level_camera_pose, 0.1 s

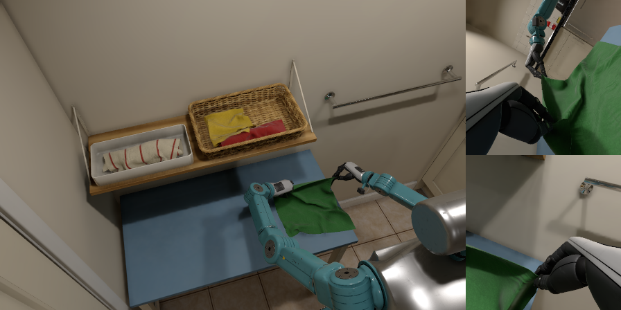R 407 1279 860, -53 83 17, -23 -33 92, 0, tips 15 45 124, 22 51 126, 5 47 125. L 183 1287 799, 21 88 42, -88 36 -31, 0, tips 15 -45 122, 22 -54 125, 3 -51 123. Base. Camera 1386, -3 79 61, 100 3 0
R602820465447583517477467592000t500500500i500500500m500500500 L546822450521588542412536469000t500500500i500500500m500500500 B500500500

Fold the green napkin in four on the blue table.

R601821466447583517477466591000t506536479i496473486m500488493 L545823451521588542412536470000t505471483i497523488m501507496
